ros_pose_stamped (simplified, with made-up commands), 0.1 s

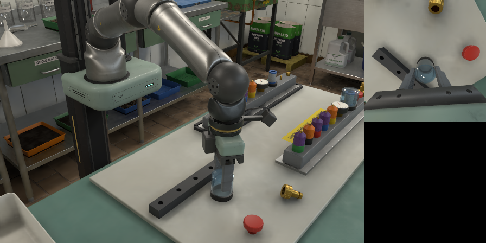R 718 -201 59, 0 0 -100, 79 -61 0, 47. Camera 1079 -722 542, -59 65 -48, 74 68 0
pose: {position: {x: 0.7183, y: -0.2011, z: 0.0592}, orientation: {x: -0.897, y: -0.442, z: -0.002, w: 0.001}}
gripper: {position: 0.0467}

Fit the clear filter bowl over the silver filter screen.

pose: {position: {x: 0.7183, y: -0.2011, z: 0.0632}, orientation: {x: -0.897, y: -0.442, z: -0.002, w: 0.001}}
gripper: {position: 0.0367}
